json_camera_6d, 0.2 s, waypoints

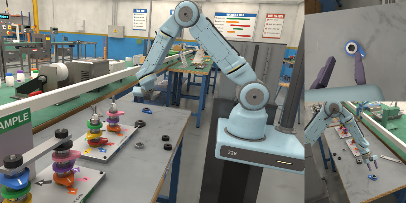R -19 -6 1226, 4 57 82, 99 10 -12, 46. Camera 404, 6 -96 -27
{"arm": {"position": [-0.019, -0.006, 1.226], "rotation": [0.148, -0.816, 0.558, 0.988, 0.097, -0.119], "gripper": 0.046}}

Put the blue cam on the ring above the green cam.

{"arm": {"position": [-0.011, 0.004, 1.253], "rotation": [0.115, -0.819, 0.562, 0.993, 0.086, -0.078], "gripper": 0.046}}
